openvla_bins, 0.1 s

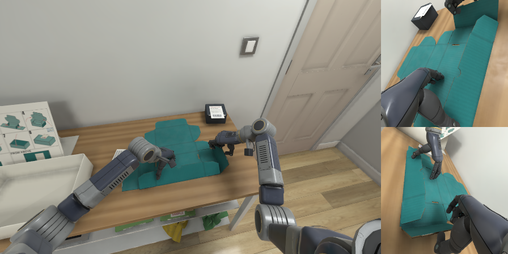R 137 117 743, -12 67 73, -92 -36 17, 29, tips 16 16 107, 16 77 108, 6 44 74, -10 40 66, -22 39 59. L -112 187 720, -7 80 60, -45 51 -74, 96, tips 14 13 122, 21 -106 124, 4 -112 124, -13 -107 122, -28 -104 102. Base. Camera 658, 0 -72 -69

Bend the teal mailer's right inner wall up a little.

128 128 128 128 128 128 81 128 128 128 128 128 128 128 128 128 128 128 128 128 128 128 128 128 128 128 128 128 244 128 128 128 128 128 128 128 129 128 128 128 128 128 128 128 128 128 128
